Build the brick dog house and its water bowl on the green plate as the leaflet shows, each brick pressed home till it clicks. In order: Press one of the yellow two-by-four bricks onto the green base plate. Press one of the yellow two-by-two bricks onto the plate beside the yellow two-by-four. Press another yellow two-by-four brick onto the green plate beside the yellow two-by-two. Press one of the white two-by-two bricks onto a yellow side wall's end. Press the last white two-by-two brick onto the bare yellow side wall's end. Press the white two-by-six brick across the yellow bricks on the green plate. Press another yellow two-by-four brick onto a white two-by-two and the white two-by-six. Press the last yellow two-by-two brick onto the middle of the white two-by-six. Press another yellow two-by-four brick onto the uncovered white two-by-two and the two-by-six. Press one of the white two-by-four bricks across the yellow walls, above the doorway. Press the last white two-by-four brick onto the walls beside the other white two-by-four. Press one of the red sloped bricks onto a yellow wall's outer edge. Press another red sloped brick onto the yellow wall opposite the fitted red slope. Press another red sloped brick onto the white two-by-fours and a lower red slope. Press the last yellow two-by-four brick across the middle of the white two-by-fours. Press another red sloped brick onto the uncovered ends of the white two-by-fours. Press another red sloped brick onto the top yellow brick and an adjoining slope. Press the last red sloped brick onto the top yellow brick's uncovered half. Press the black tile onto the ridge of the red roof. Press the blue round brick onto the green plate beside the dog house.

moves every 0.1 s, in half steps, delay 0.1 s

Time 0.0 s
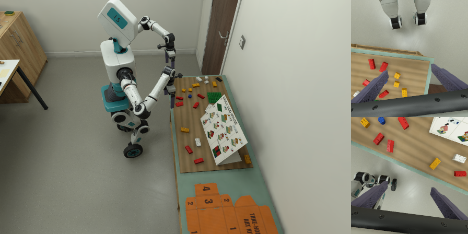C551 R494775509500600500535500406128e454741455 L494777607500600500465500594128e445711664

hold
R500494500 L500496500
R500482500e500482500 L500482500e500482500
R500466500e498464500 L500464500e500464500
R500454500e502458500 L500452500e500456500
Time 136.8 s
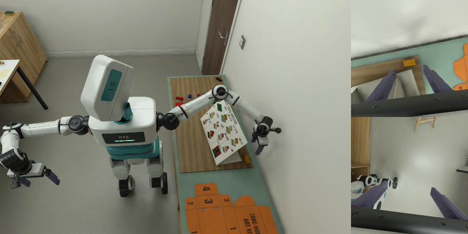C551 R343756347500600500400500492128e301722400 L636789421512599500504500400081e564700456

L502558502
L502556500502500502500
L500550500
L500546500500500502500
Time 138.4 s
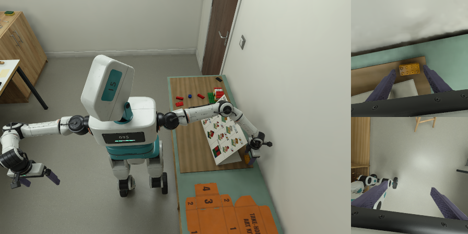C551 R343756347500600500400500492128e301722400 L637826422507600501504500400081e573717442

hold
L500514502
L500526502
L500526498
L502518500500502500460
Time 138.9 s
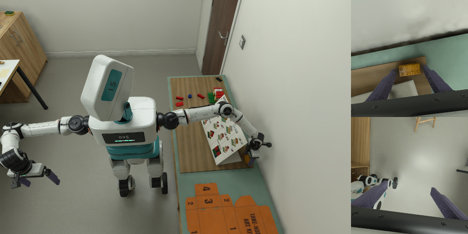C551 R343756347500600500400500492128e301722400 L636829422507600501504500400081e573718441

L500510500498502500460
L500504500500500500460
hold
L500500500500500500460
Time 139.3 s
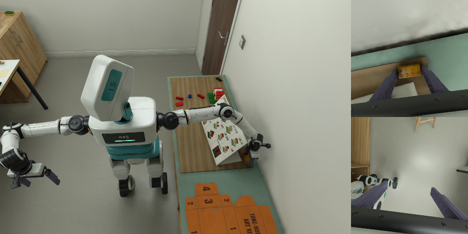C551 R343756347500600500400500492128e301722400 L636832422507600501504500400063e574720439

L500500500500500500490
L500500502500500500490
L500500500500500500490
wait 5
L500490500
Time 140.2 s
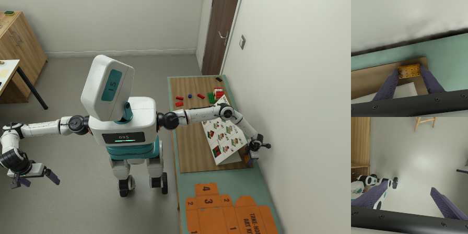C551 R343756347500600500400500492128e301722400 L636832422507600500504500400062e574720439

L500476500
L500462502
L500456502e492486531
L500452500e490482529
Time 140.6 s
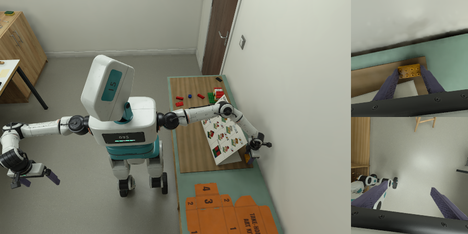C551 R343756347500600500400500492128e301721400 L636826422507600501504500400062e572716444

L498450498
L500448500500500498500
L500448500
L498448500498500498500
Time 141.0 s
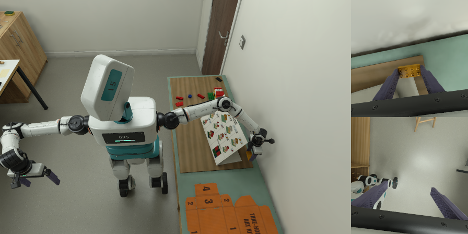C551 R343756347500600500400500492128e301721400 L636814422508600501504500400062e570711449

L498448500
L498446500501500496500
L498446500
L498446498500500498500
